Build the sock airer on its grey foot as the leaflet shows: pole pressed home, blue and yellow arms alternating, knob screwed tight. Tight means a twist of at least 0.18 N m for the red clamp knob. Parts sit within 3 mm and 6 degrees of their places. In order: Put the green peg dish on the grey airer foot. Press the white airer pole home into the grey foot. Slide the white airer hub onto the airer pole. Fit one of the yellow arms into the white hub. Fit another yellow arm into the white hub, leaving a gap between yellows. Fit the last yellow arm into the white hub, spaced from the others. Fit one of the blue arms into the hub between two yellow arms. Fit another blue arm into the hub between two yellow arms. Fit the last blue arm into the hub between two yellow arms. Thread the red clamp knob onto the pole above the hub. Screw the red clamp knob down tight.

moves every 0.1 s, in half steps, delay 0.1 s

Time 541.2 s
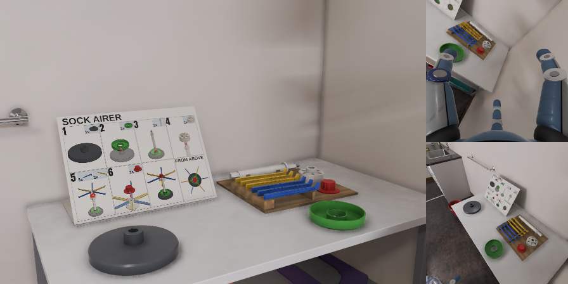C513 R653521494450542575581492558142t500418647i571541647m429541647e641466384

hold
B502501500
B507504500
B514508500
B522512500
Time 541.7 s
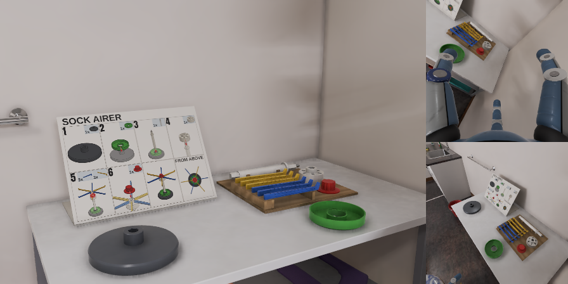C513 R651521495450542575581492558142t500418647i571541647m429541647e640466384

B529516500
B534519499
B539522499
B544524500
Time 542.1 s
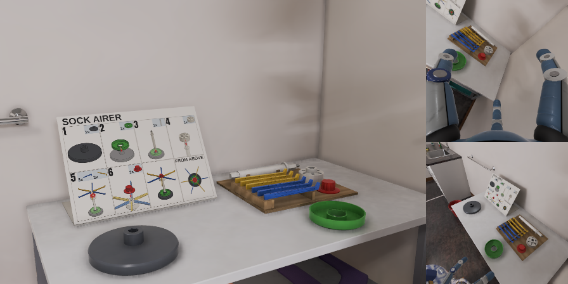C513 R637521499450542576581492558142t500418647i571541647m429541647e627466388

B547526500
B550527499
B551528499
B551528500
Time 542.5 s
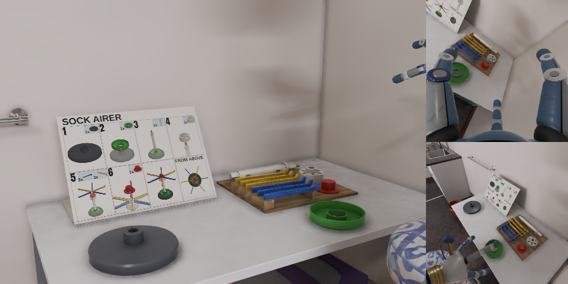C513 R614521507450542576581492558142t500418647i571541647m429541647e605466396

B550528500
B547526499
B544525499
B541523500
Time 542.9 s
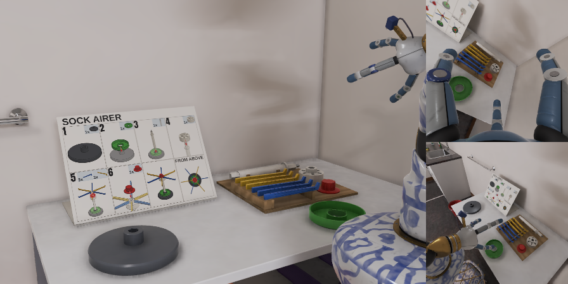C513 R592521514450542576581492558142t500418647i571541647m429541647e582466403

B536520500
B530516500
B523512500
B516509500
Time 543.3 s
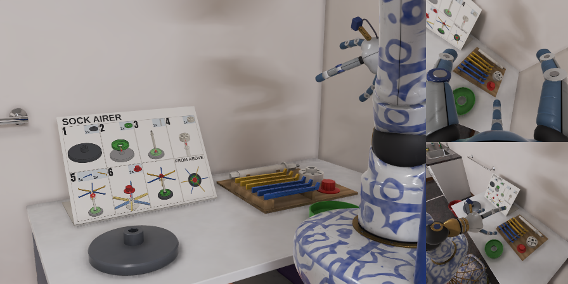C513 R576521519450543576581492558142t500418647i571541647m429541647e565466409

B508505500
hold
hold
hold
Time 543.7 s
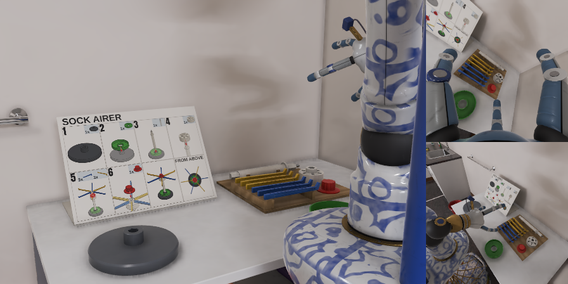C513 R573521520450542576581492558142t500418647i571541647m429541647e560466410

hold
R504522508491500482500t500505500i495497500m505497500
R508550513482500465500t500511500i491495500m509495500
R516578520474498451500t500512500i490494500m510494500
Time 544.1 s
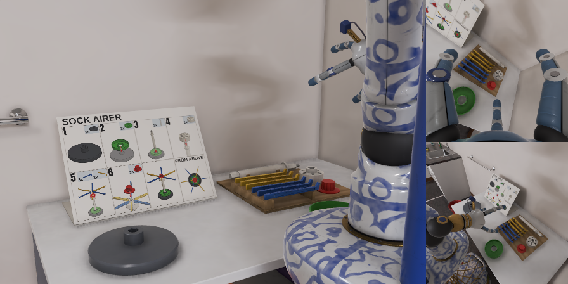C513 R573525521454550574580487558141t500421647i568539647m432539647e560466411

R530596525470494446500t500510499i491495499m509495499
R541604529470486452500t500507500i491495500m509495500
R545606530468482462500t500505500i490495500m510495500
R544610527470478471500t500505500i490494500m510494500
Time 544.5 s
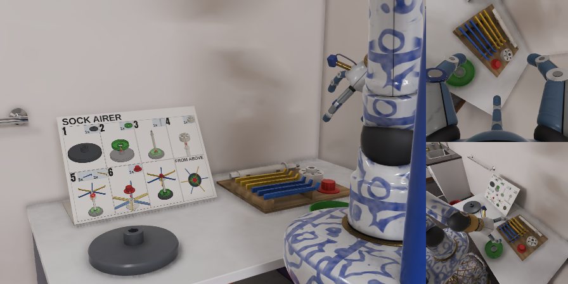C513 R580547526472577558568473568114t500434647i556532647m444532647e565463422

R540614526472476478500t500506500i490494500m510494500
R527616522472472489500t500507500i490494500m510494500
R515620518475470500500t500508500i490494500m510494500
R506618515477468511500t500508500i490494500m510494500e600544622
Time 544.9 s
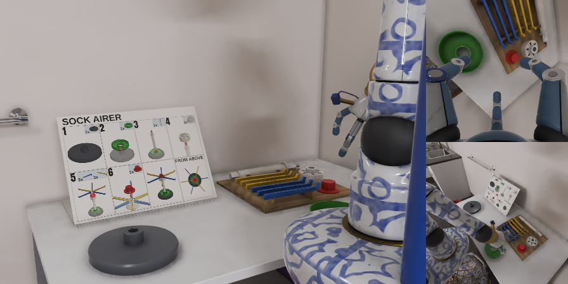C513 R587572531473590535549482585091t500441647i544526647m456526647e582461447

R499610510483470520500t500509500i490494500m510494500e602558610
R496588505489476521500t500509500i489494500m511494500e585558585
R494568504494482519500t500509500i489494500m511494500
R495544503496490511500t500512500i489494500m511494500
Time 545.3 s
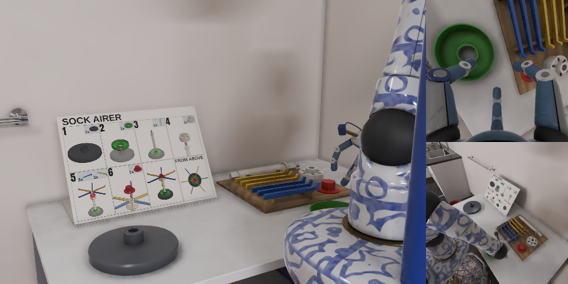C513 R586594533455588516531498595066t500452647i532519647m468519647e603473472

R496526501t500512500i490494500m510494500
R496514499t500512500i495497500m505497500
Rt500512500i496498500m504498500
R500502500t500507499i498499499m502499499
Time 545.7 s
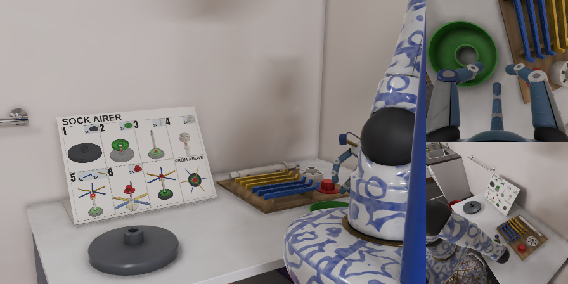C513 R586599533452587514529500596041t500466647i522513647m478513647e608478477

Rt500506498i490494496m510494496
Rt500502500i499499500m501499500
R500500500t500502500i498499499m502499499
Rt500508497i492495496m508495496
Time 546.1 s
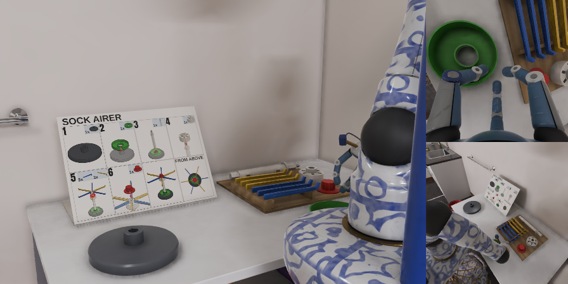C513 R586599533452587514529500596029t500473646i517510645m483510645e608478477

Rt500503501i503502501m497502501
Rt500503499i498499499m502499499
Rt500498502i507504503m493504503
R500502500
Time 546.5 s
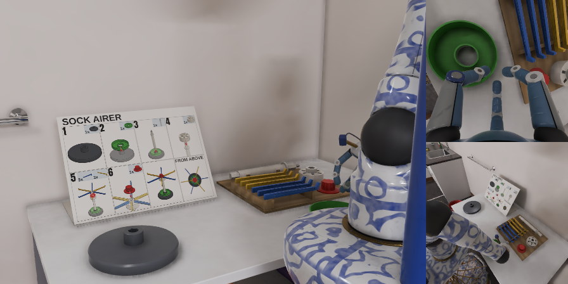C513 R586599533452587514529500596024t500477645i516510645m484510645e608478478

R497518503
R492534506
R491538508
R494532504
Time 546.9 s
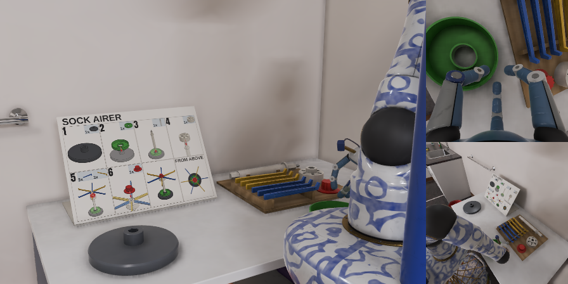C513 R584604534452587514529500596031t500476646i520512646m480512646e610481480

R497528503
R497524501
R496522501
R496520499
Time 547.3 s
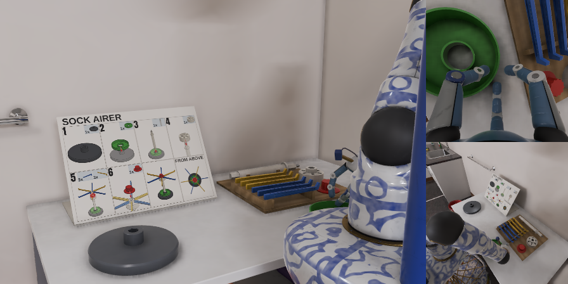C513 R584610534452587514529500596032t500476646i520512646m479512646e613485484

R498512499
R500504500
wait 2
Rt500505500i496498500m502498501
hold
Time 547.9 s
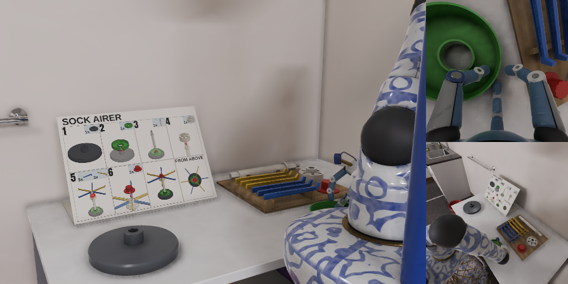C513 R583612534452587515529500596030t500476646i520512646m481511646e614487485

Rt500505500i496498500m502498501
Rt500505500i496497500m503498500
Rt500505500i496497500m503498500
Rt500505500i496497500m504498500
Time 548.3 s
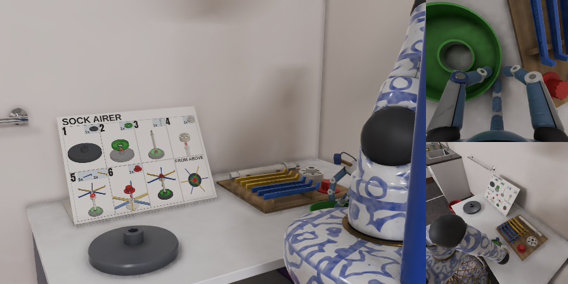C513 R583612534452587514529500596020t500483646i516509647m485509646e614487485

Rt500505500i496498500m504498500
Rt500505500i496498500m504498500
Rt500505500i496498500m504498500
Rt500505500i495498500m504497500
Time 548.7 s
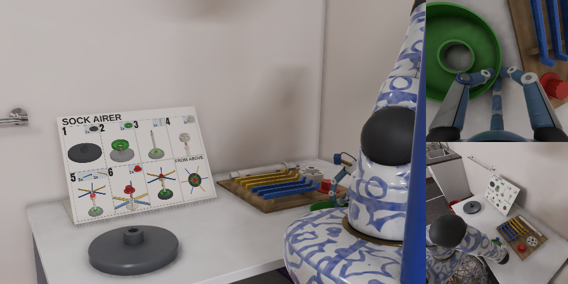C513 R583612534452587514529500596010t500488647i512507647m488507646e614487485

Rt500499500i498499500m504497500
Rt500499499i500500499m502498500
Rt500509495i491493494m509494494
Rt500518490i481488486m517490487
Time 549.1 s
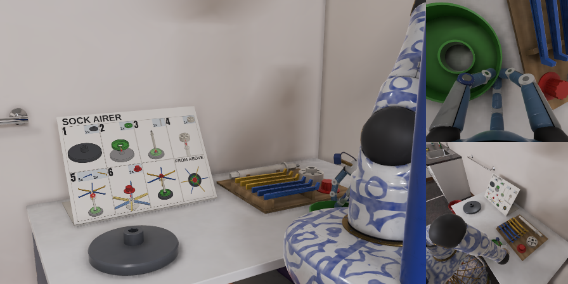C513 R583612534452587514529500596005t500489647i509506647m492505647e614487485

Rt500523486i475485481m523486481
Rt500521487i478486482m521486483
Ri479486483
Rt500520488m521487482
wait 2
R494472500501498498500i479486483
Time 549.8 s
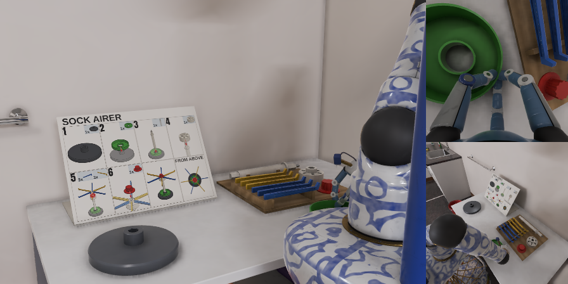C513 R583612534452587514529500596000t500492646i505505645m495505645e614487485

R482444498501498496500
R444440492503496491500
R406450485504494487500
R384460480505492485500
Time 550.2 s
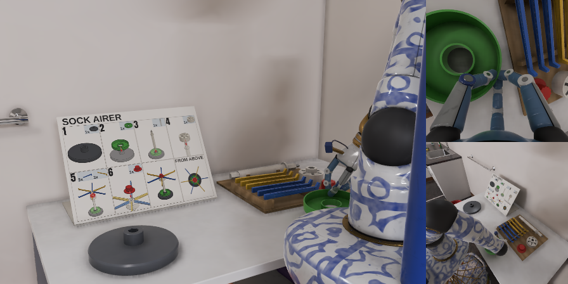C513 R575602533456589515527497596000t500492646i505505645m495505645e606479481

R378468474503490486500
R375474469502490488500
R375476469501488490500
R378478468503488492500
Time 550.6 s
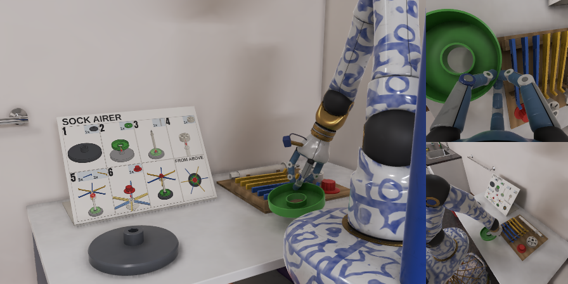C513 R549596527465592515519492598000t500492646i505505645m495505645e587471475

R377480465502488494500
R375482463499488497500
R375482463498486499500
R378482461498486499500
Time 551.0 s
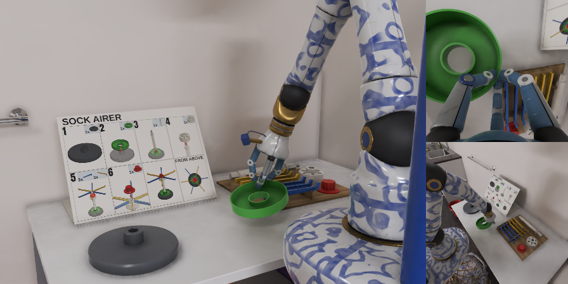C513 R522592518468594512510491599000t500492646i505505645m495505645e571468470

R379484459497486501500
R377486457497484501500
R377486457497484503500
R380488456497486508500
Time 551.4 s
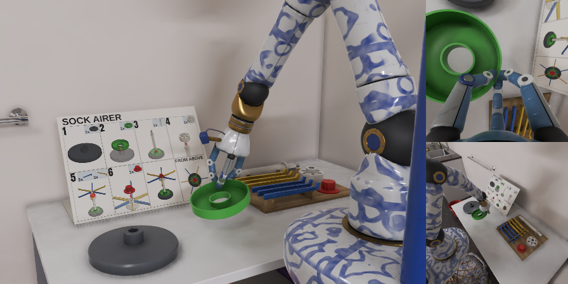C513 R493589508467594507498492600000t500492646i505505645m495505645e555470467

R380490456497484509500
R380490456496484511500
R382492454496484513500
R388494456495484515500
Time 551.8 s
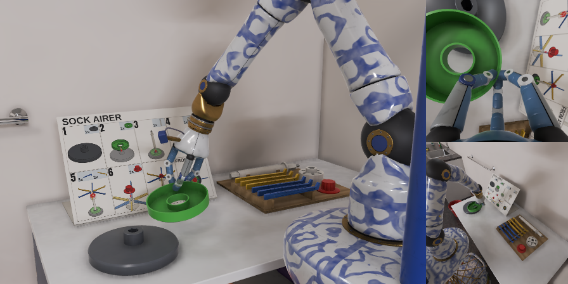C513 R470587499461592501488494599000t500492646i505505645m495505645e547473468

R396498459494486517500
R417504466495488515500
R441510474498490512500
R468516487
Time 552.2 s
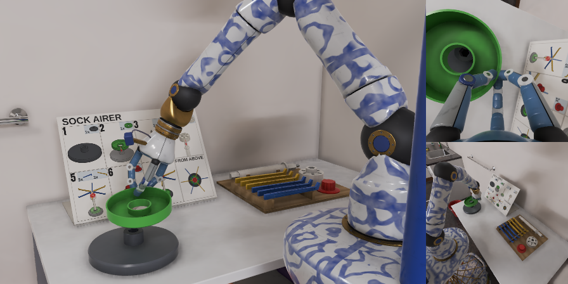C513 R449588489452588493478495597000t500492646i505505645m495505645e537480472

R490518499
R499512502
R502506501
R502502501
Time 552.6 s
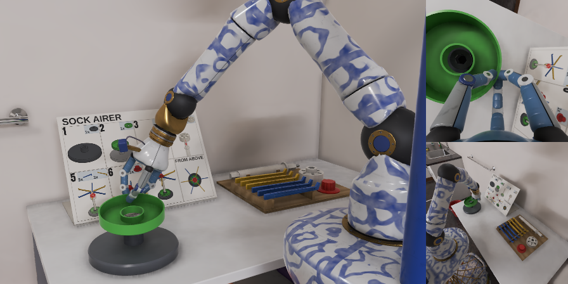C513 R447591489451587493478495597000t500492646i505505645m495505645e535482473

R502502501
hold
hold
hold
R503510491504500501500
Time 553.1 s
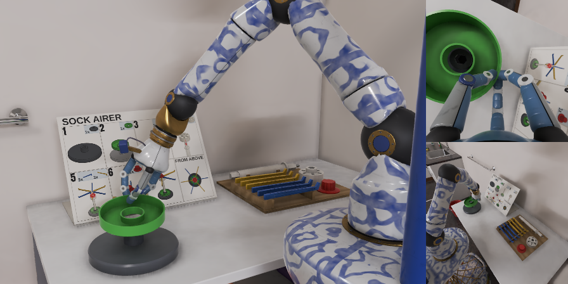C513 R447591489451587493478495597000t500492646i505505645m495505645e535482474

R504522480505498504500
R503524484
R501520496502500501500
R500514500
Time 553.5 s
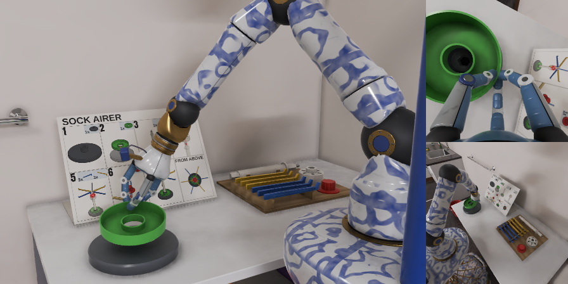C513 R448595486450586495477492597000t500492646i505505645m495505645e535483475

R499510502
R500504506
R499502508
R499502508
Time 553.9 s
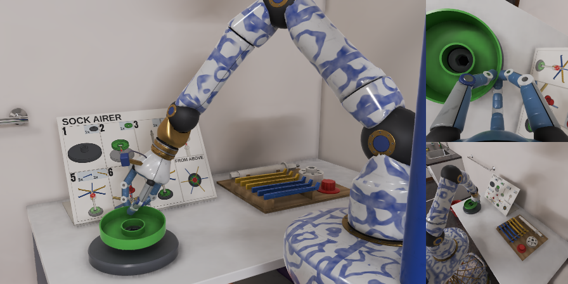C513 R448597487450586495477492597000t500492646i505505645m495505645e534484476

R498504506
R499504504
R499506502m521486483
R502508501496500499500
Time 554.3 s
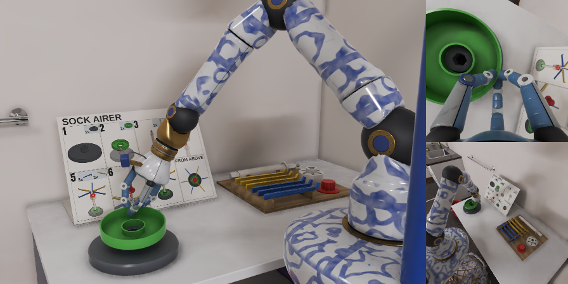C513 R447598488450587495477492597000t500492646i505504645m495505645e533485477

R501512498492500499500
R500514500490500499500
R501516503488500498500
R501516504488500498500
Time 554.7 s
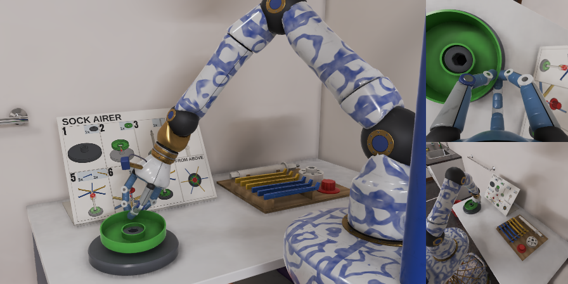C513 R448601488451587491477497597000t500492646i505505645m495505645e533487479

R500516506489500496500
R499516504489500496500
R499516502490500499500
R500512500492500499500
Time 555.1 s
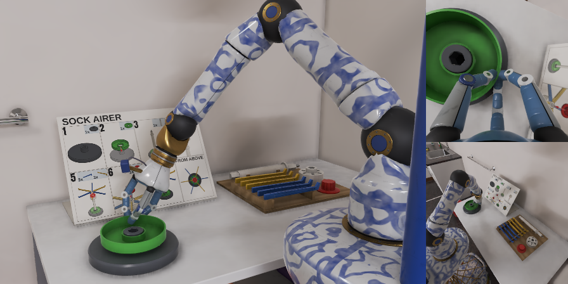C513 R447604488453587484477506597000t500492646i505505645m495505645e532492484

R501506498
R501502498
hold
hold
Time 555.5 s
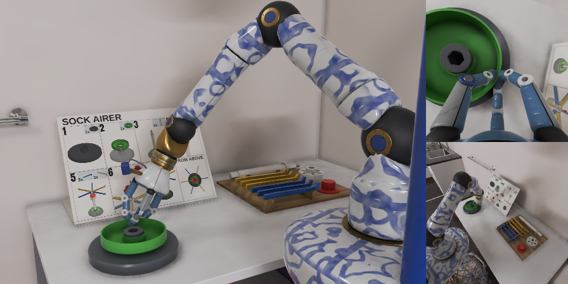C513 R447606488453586481477509597000t500492646i505505645m495505645e532494486

Rt500510494i488492492m511492492
Rt500499500i499500500m501500500
Ri501500500m499500500
Rt500499500i501501500m499501500
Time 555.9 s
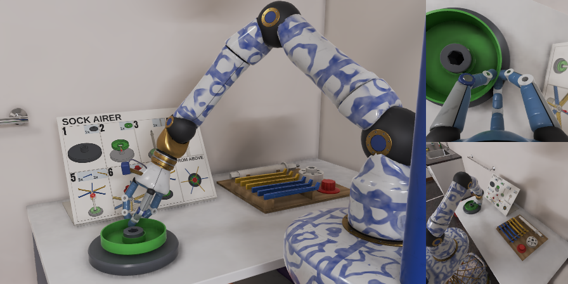C513 R447606488453586481477509597001t500491646i506505645m494506645e532494486

Rt500499499i501501499m498501499
Rt500498499i502501499m498501499
Rt500490500i508504500m491504500
Rt500486500i512505501m485507501
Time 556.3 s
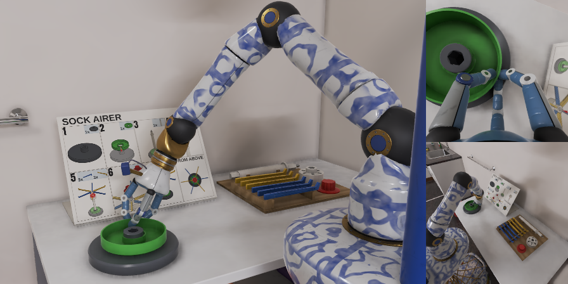C513 R447606488453586481477509597006t500489645i508507645m492507644e532494486

Rt500489501i511505502m488505502
hold
Rm498500501
hold
Ri501500500m498500501
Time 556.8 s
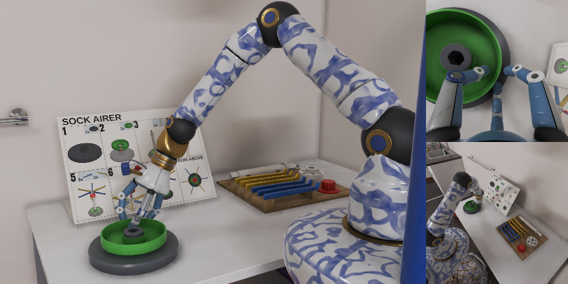C513 R447606488453586481477509597031t500476647i520512646m481512646e532494486

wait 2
R507474511501504498500t500494500i505503500m492503501
R519452525504512495500t500489500i510506500m486507501
R544454551511522493500t500489500i510506500m489506500
R565470577514532490500i507504500m494504500
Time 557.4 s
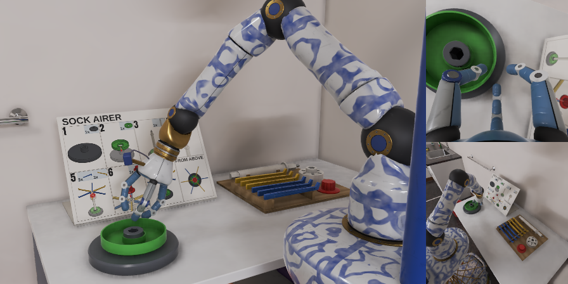C513 R452599494454588488486506599051t500467647i528516646m470517647e535487481

R576478593514538490500
R577482598513540492500
R579484598511542493500
R579484598510544495500
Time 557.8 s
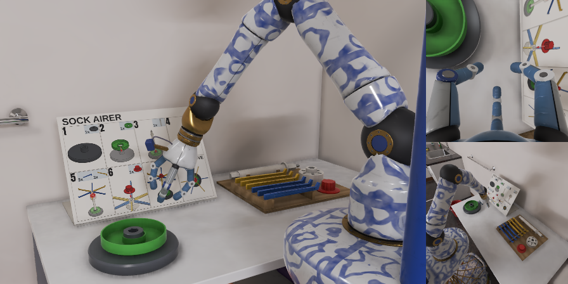C513 R466595513458591506511498599056t500464647i531518646m468518647e539481477

R581486597508544496500
R581488597503542497500
R580488601501544498500
R580488601499544502500
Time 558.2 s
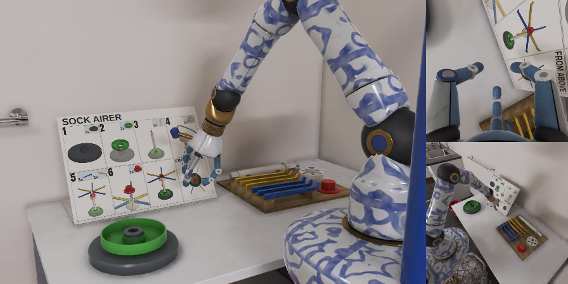C513 R483592534465591522542495591056t500464647i531518646m468518647e543479476

R580490596499544504500
R581490597499546504500
R580490596498548506500
R580490596496548507500
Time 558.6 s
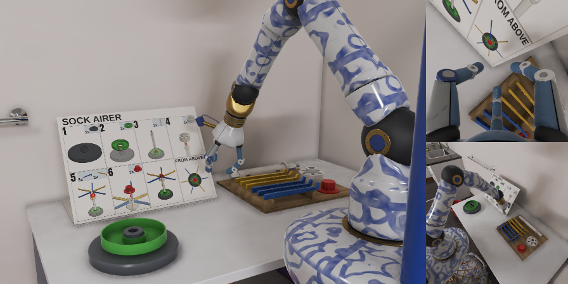C513 R503590559472591532573499568056t500464647i531518646m468518647e546481482

R581492597494548506500
R581492597491548508500
R579494598489550509500
R580496596487550508500e511550556
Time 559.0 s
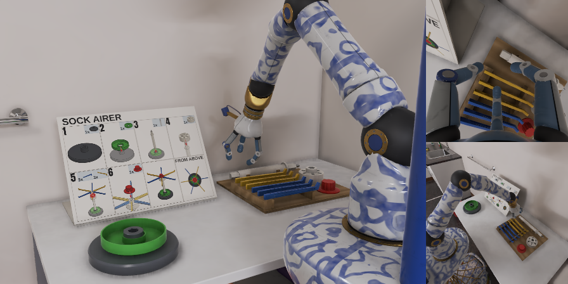C513 R520588580479592533593508537056t500464647i531518646m468518647e547489491

R576498593487548508500
R571502585487546508500
R555510569489538507500
R538516551494528504500
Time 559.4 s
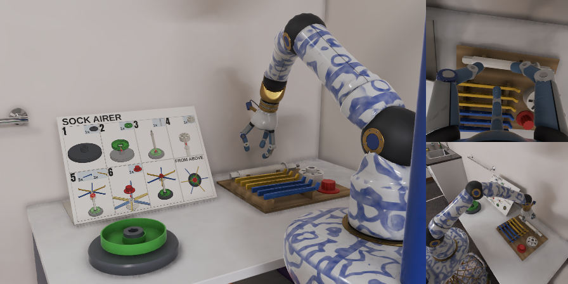C513 R534589597484594530599515506056t500464647i531518646m468518647e549499501

R518518527497516501500
R504518512
R499514504
R500508500502500501500
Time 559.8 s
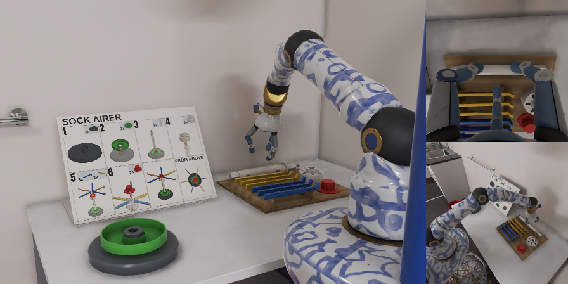C513 R537593603486595529599516496056t500464647i531518646m468518647e551508507

R498504499
hold
hold
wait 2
R497520501
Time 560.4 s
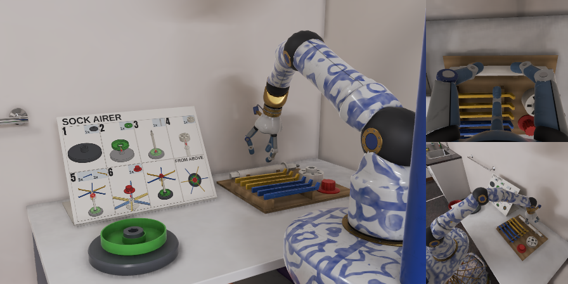C513 R537593603486595529599516496056t500464647i531518646m468518647e550508507

R495540503
R494546504
R496540505500498500500
R496532505
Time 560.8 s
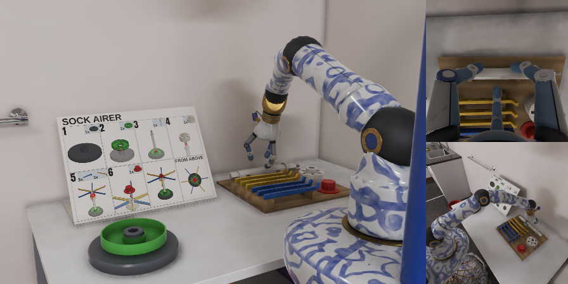C513 R536600603486595529599516496056t500464647i531518646m468518647e550512509

R498528506
R499524504
R499522504
R499514502
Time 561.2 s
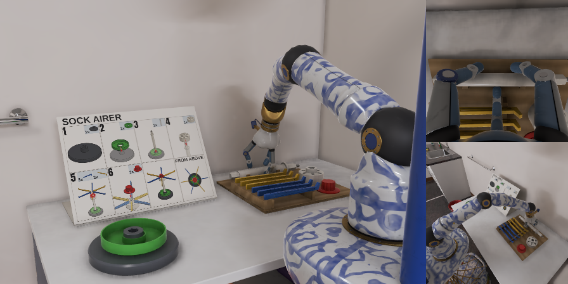C513 R536607604485595529599516497056t500464647i531518646m468518647e550517511

hold
R500500500
Rt500503500i498499500m503498500
Rt500505500i496497500m505497500
